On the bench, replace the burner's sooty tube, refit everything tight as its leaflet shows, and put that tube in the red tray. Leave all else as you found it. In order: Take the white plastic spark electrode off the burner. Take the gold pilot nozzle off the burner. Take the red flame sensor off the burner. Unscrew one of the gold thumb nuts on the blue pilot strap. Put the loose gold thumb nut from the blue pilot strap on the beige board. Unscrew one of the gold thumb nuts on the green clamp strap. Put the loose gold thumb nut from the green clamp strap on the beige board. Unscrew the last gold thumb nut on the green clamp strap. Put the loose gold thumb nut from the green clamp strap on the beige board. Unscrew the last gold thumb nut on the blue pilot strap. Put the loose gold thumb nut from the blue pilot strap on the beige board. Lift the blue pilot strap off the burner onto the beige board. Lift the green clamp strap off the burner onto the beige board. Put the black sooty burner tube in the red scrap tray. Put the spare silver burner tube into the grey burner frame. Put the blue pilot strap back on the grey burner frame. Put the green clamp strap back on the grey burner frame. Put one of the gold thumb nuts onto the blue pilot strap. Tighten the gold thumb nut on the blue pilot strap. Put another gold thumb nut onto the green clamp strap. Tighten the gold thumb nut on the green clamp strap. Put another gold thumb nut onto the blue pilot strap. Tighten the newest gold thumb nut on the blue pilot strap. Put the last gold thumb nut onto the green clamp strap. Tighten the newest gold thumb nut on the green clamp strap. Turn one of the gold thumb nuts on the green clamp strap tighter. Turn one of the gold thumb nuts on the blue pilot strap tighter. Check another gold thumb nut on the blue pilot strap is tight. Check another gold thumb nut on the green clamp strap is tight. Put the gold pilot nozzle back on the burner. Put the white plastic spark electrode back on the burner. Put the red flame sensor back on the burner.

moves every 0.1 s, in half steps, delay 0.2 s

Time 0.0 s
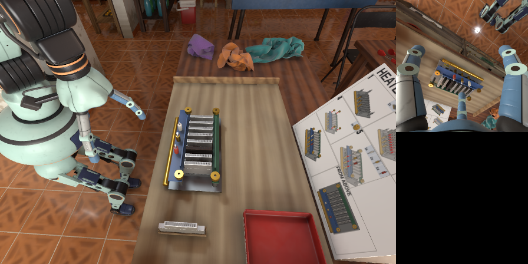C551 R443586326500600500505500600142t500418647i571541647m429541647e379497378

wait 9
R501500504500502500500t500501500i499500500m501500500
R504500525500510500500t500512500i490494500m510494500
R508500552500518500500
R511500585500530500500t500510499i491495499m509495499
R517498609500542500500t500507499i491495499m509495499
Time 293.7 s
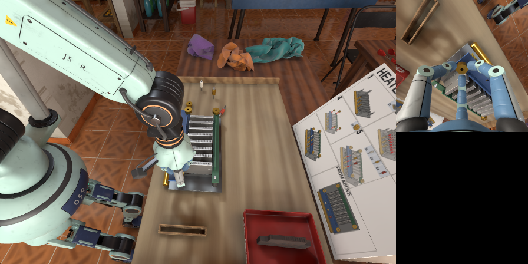C551 R481619313500600500474500597026t500479646i518510646m482511647e413501318

hold
R500500500500502500500t500505500i496498500m505497500
R500500500500506500500
R500500500500508500500t500505500i496498500
R500502500500508500500t500502499i499499499m502499499
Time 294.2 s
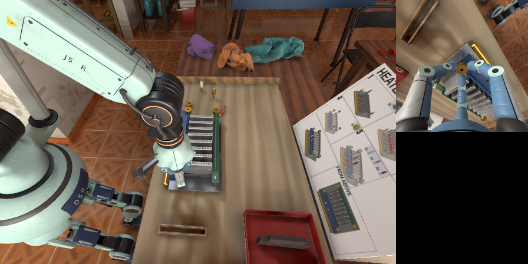C551 R481619313500600500476500597021t500481647i516509647m484509647e413501318

R500502500500520500500t500505498i494497497m506496497
R500502500500540500500t500508496i490495495m510494494
R500502500500570500500t500509495i488494494m511492493
R500502500500596500500t500509496m510492494
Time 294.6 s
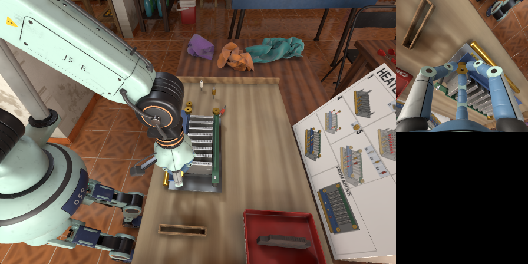C551 R481619313500600500493500600019t500482647i516509646m485509647e413501318

R500500500500608500500
R500500500500612500500
R500500500502610500500
R500500500502610500500
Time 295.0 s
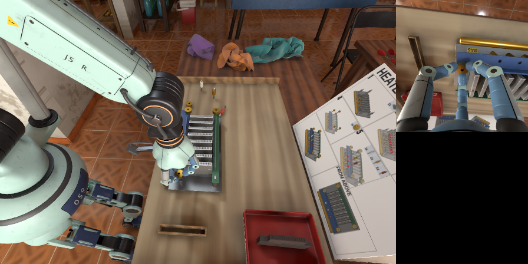C551 R481619313500600500557500582018t500483646i516508646m486509646e413501318

R500502500500612500500
R500502500500612500500
R500500500502608500500
R500500500502610500500
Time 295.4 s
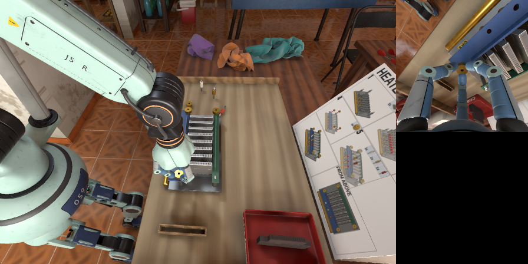C551 R481619313500600500599500512018t500483646i515508646m486509646e414501318

R500502500500612500500
R500502500500610500500i488496495
R500500500500610500500
R500500500500610498500
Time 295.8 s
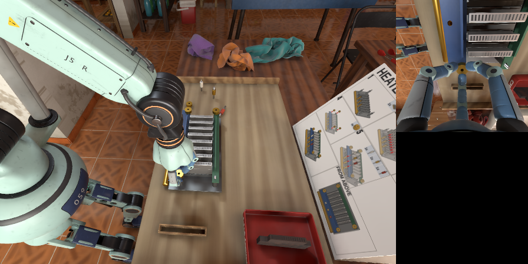C551 R481619313500600500575500434018t500483646i515508646m486509646e414501318

R500502500500610498500
R500502500500610500500
R500500500500610500500
R500500500500610500500
